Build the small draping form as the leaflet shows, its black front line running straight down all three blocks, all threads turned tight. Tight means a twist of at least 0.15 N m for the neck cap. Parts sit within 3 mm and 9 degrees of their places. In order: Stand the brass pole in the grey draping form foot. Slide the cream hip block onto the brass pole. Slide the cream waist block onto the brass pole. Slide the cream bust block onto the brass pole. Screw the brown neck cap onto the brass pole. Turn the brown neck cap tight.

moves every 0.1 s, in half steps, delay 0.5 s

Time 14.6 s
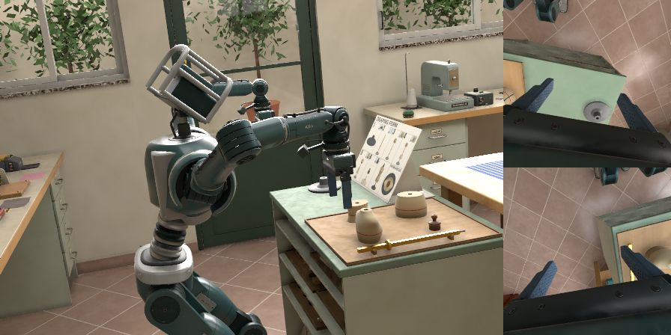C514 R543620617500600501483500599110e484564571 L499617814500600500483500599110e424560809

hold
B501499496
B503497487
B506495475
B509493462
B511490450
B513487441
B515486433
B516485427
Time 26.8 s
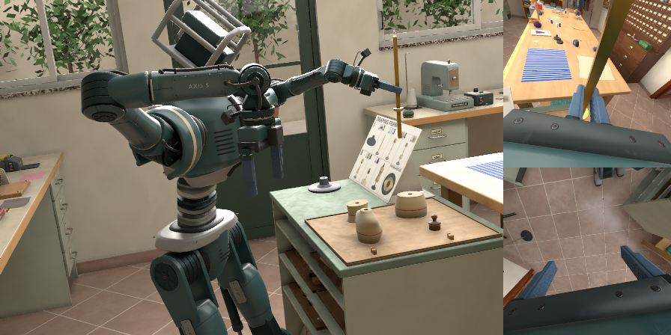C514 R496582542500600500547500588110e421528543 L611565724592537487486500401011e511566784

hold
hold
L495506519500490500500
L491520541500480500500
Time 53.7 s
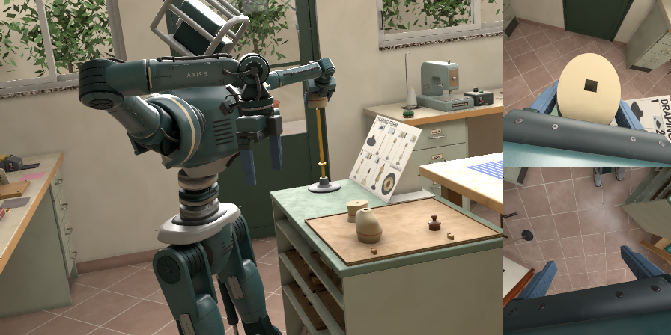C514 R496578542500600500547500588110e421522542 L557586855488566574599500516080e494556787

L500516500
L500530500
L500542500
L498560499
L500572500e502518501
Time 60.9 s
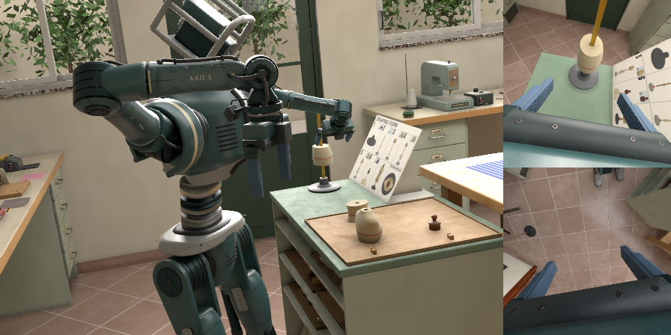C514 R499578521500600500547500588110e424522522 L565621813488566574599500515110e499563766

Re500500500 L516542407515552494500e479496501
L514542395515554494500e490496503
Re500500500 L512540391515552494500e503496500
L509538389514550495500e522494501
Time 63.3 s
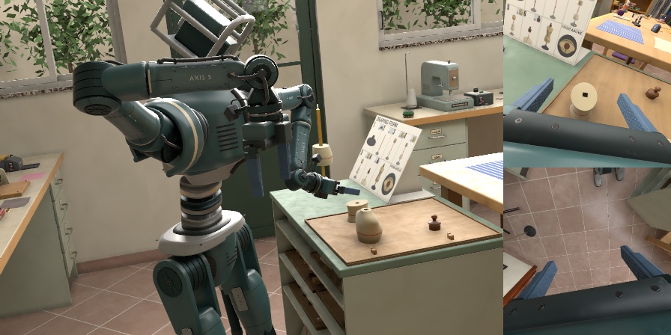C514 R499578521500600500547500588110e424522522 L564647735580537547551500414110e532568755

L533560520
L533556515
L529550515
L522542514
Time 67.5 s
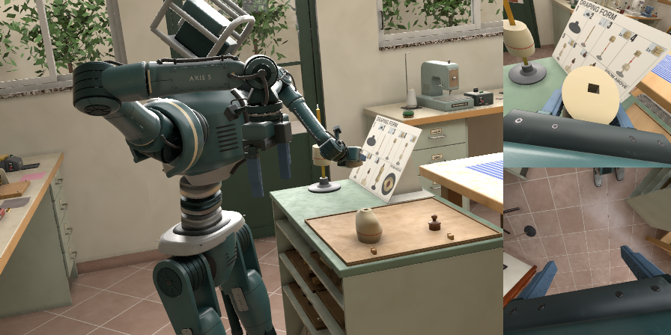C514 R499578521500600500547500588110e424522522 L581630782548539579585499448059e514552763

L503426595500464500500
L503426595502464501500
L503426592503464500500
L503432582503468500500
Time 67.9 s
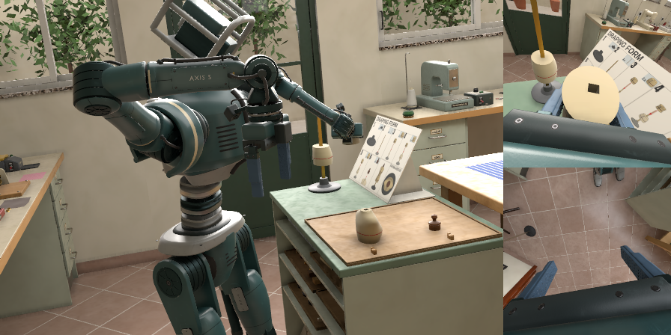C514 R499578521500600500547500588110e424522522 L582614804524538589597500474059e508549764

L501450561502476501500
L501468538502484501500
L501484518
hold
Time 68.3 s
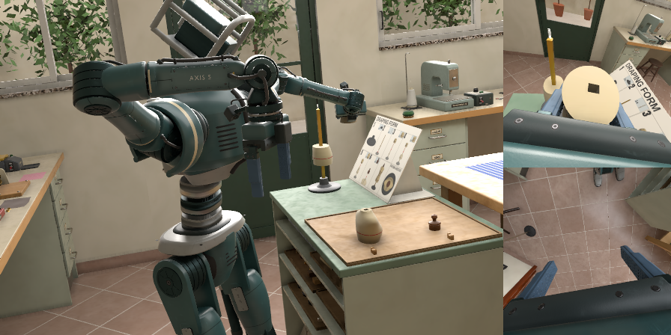C514 R499578521500600500547500588110e424522522 L583598826498538592600501502059e512552763

hold
hold
L494488505
L486476512
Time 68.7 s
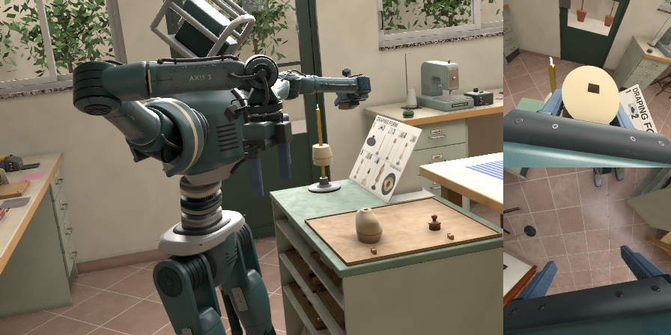C514 R499578521500600500547500588110e424522522 L583588838482539591598501519059e523556760

L470464523
L456462532
L443472542e452484514
L435486546498502499500e448486516
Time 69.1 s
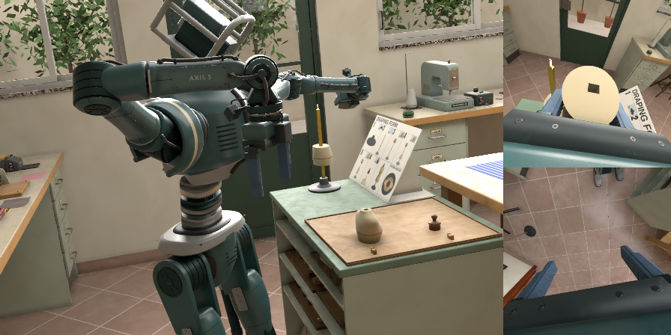C514 R499578521500600500547500588110e424522522 L583588838482538591598501519059e523557760

L431496551e446488512
L431502551500502500500
L443506542
L456510532
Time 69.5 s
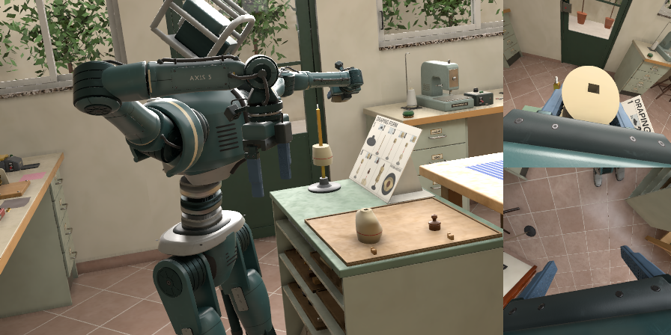C514 R499578521500600500547500588110e424522522 L575581844482538591598501519059e518554761

L474514518
L490518507
L497520500
L500520500
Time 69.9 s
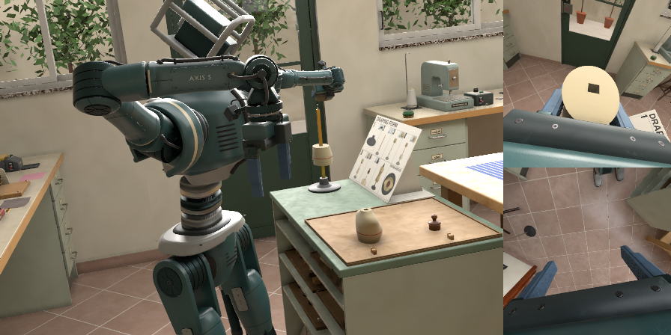C514 R499578521500600500547499588110e424522522 L561580855484538591598501517059e507551764

L501516498
L501512498
hold
hold
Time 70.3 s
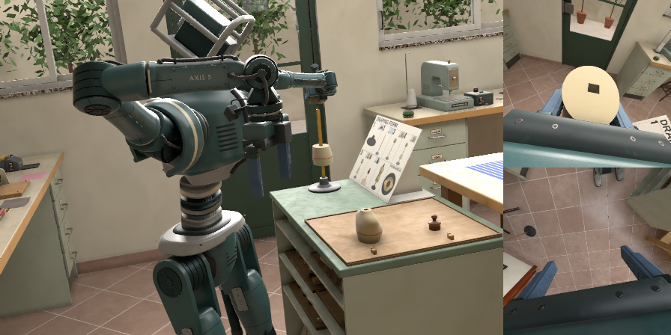C514 R499578521500600500547500588110e424522522 L556584858484538591599501517059e504551765

hold
L499502502
hold
L499508502
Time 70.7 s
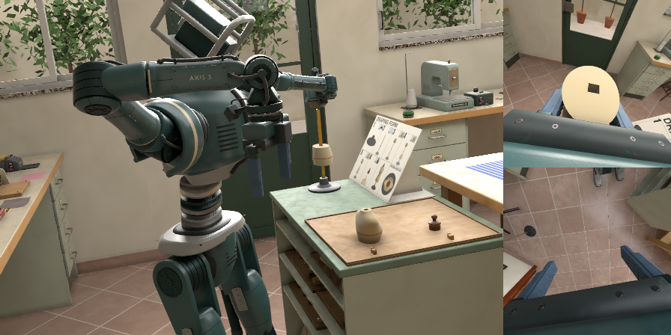C514 R499578521500600500547500588110e424522522 L556587858484538591599501517059e505552765

L497514500
L498524499
L500538500
L502556501
L500570500
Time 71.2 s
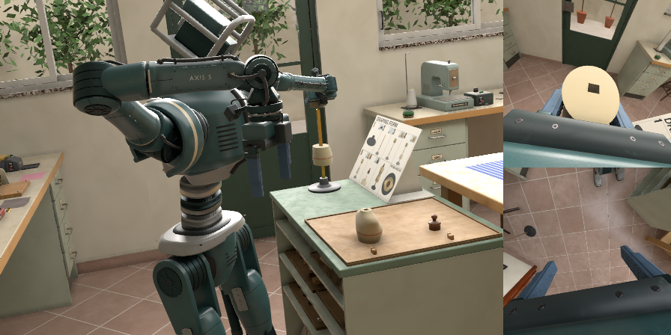C514 R499578521500600500547500588110e424522522 L556587858484538591598501517059e505552765

L501578498
L500582500
L500582500
L501578498
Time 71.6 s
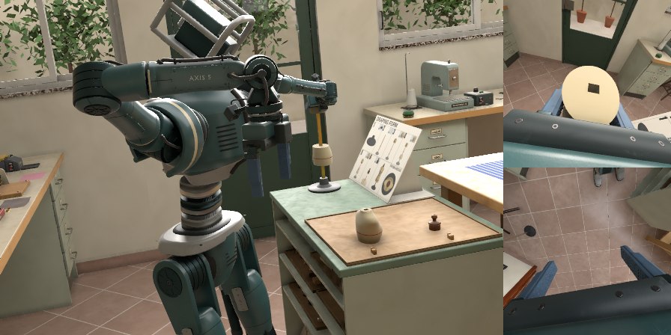C514 R499578521500600500547500588110e424522522 L556594858484538591599501517059e506553765

L503566500501500498500
L503552500
L503534500
L503522500
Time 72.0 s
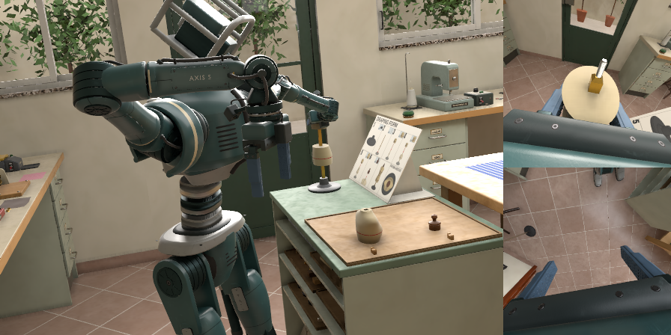C514 R499578521500600500547499588110e424522522 L556612858484538591599501517059e512558764

L503514500
L501510498
L500504500
L500502500500502500500
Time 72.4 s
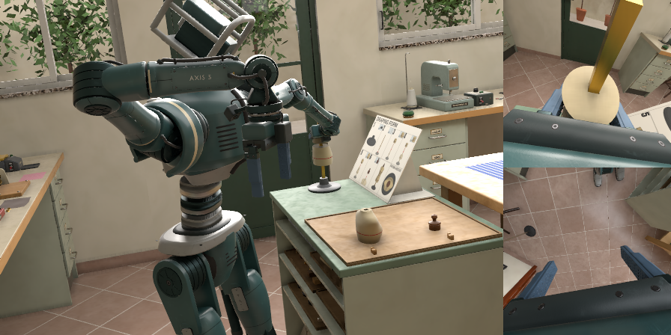C514 R499578521500600500547499588110e424522522 L556626858484538591598500517059e524563760

L500500500
hold
hold
hold
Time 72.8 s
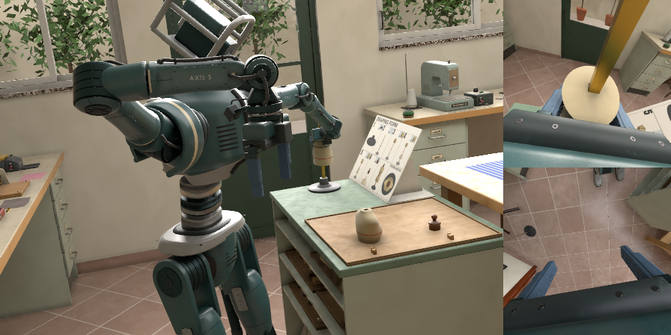C514 R499578521500600500547500588110e424522522 L556629858483538591598500518059e530566756

L500502500
hold
L500502500
L500502500
hold
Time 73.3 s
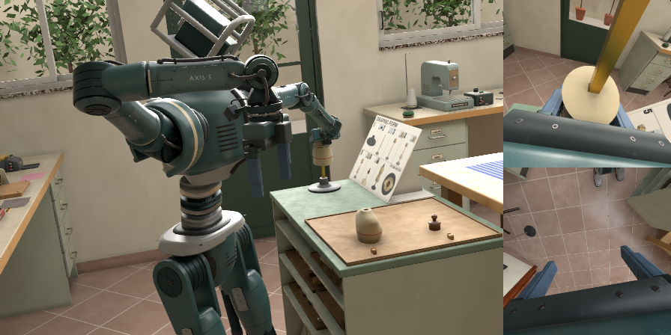C514 R499578521500600500547500588110e424522522 L556629858484538591599500517059e530566756

hold
L500502500500500500540
L500502500500500500540
L502500501500500500540
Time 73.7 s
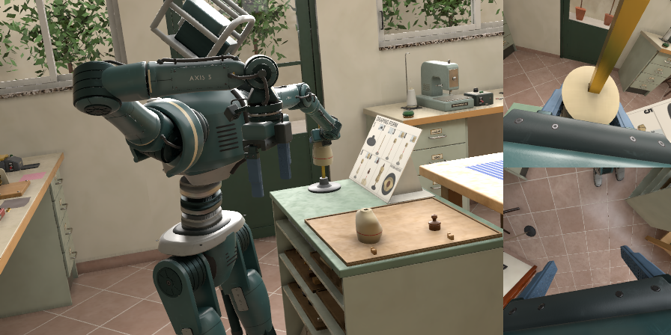C514 R499578521500600500547500588110e424522522 L556629858484538591599500517059e530566756

L500498500500500500539
hold
L500500500
hold
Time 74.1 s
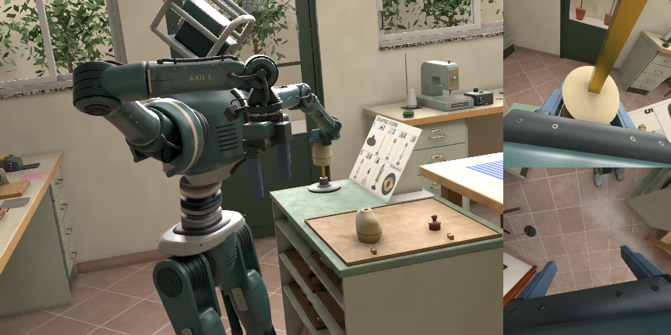C514 R499578521500600500547500588110e424522522 L556630858484538591599500517067e530566756

hold
hold
hold
L498500499
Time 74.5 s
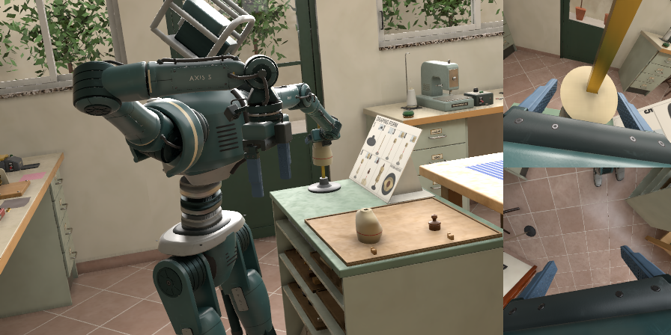C514 R499578521500600500547500588110e424522522 L556629858484538591599500517103e530566756

L500498487
L499496472500498500500e466472522
Re499496502 L502490451e455460523
L511482433
L526474419499504502500
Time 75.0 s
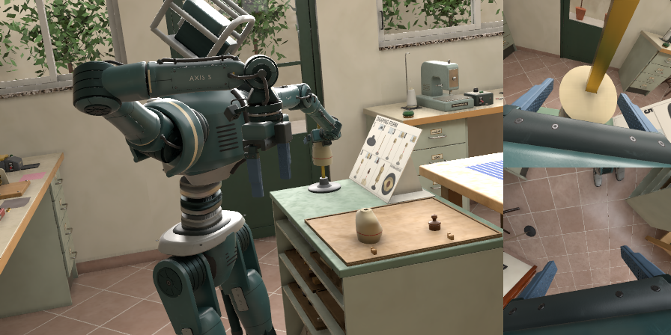C514 R499578521500600500547500588110e424522522 L556629858484538591599500517110e530567756

L535476414496510502500
L554484413495522506500
L574490413493534510500
L595502419489550514500
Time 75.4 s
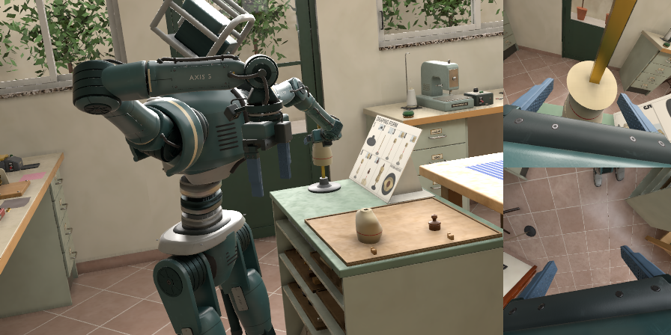C514 R499578521500600500547500588110e424522522 L556629852483538591598500518110e524561759

L610512425488562519500
L617524426489570522500e503506500
L617532423487576523500
L609536412487580523500
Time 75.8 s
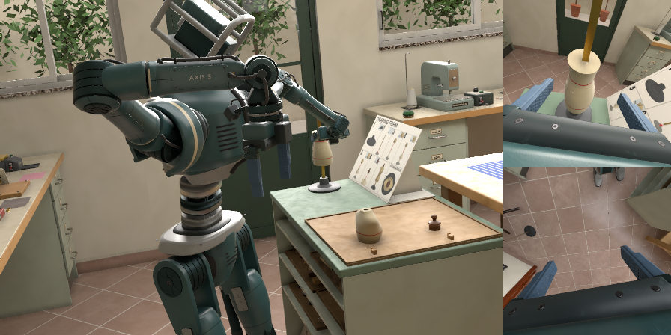C514 R499578521500600500547500588110e424522522 L565623834491540591600502509110e514554763

L597540403490582523500
L582544392493584522500
L568544384493584522500
L551544378493580520500
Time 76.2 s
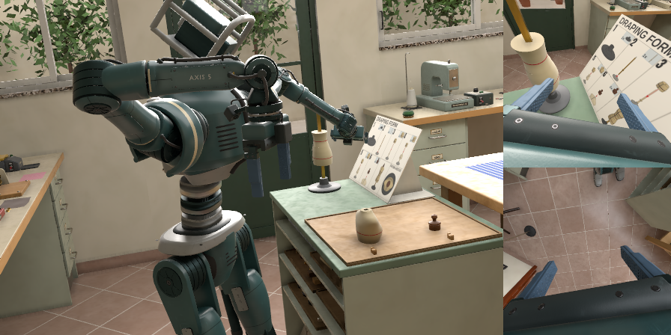C514 R499578521500600500547500588110e424522522 L587624817524548584593514465110e514553763

L535542378492576517500
L518532401495562514500
L506522429496544509500
L502518441495536506500
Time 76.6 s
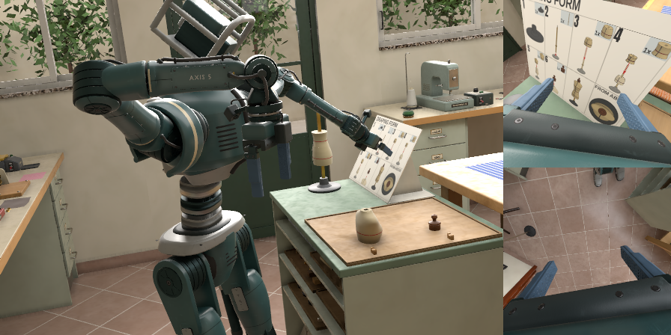C514 R499578521500600500547500588110e424522522 L608632796559560555553523419110e516553762

L500518440495536506500
L495518431495542506500
L488520420495548506500
L474522405492556507500e522492487
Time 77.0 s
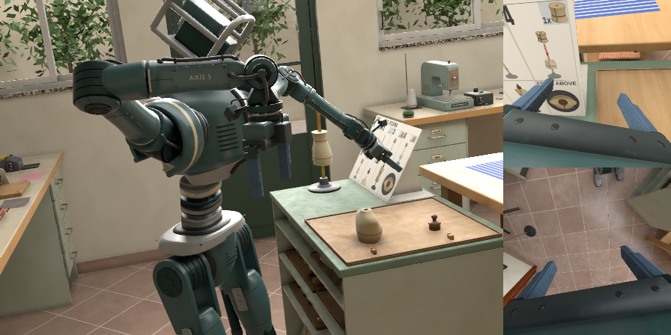C514 R499578521500600500547500588110e424522522 L616640771570569517501523403110e520552760

L460522394490564507500
L444520385487572508500
L430516381484576505500
L413510386481578505500
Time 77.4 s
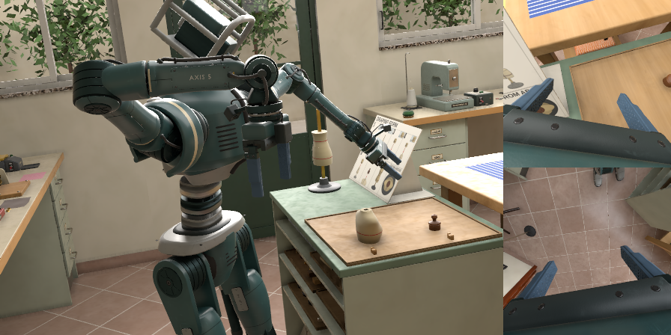C514 R499578521500600500547500588110e424522522 L615644757568573494472519406110e525550758

L403502393478578503500
L399494405476572502500
L402488418474564501500
L421488442479550501500
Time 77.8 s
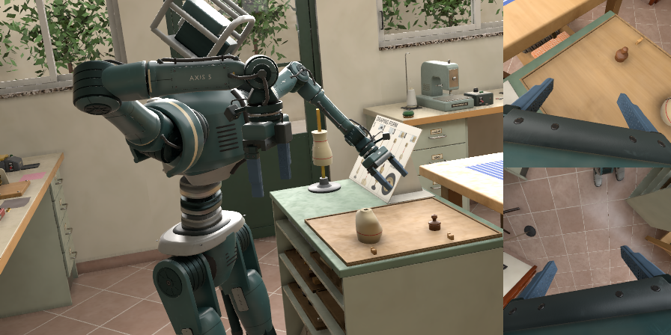C514 R499578521500600500547500588110e424522522 L607648735554574460431511428110e529550756

L448490466486534502500
L475494483492516501500
hold
hold
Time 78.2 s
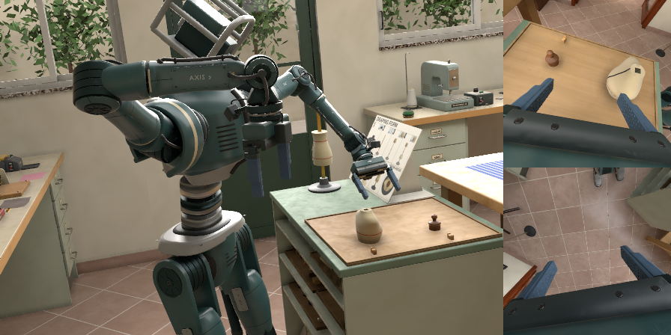C514 R499578521500600500547500588110e424522522 L587649712520565427403502475110e530553756

hold
L498512493
L495522486500502500500
L491538478499502502500
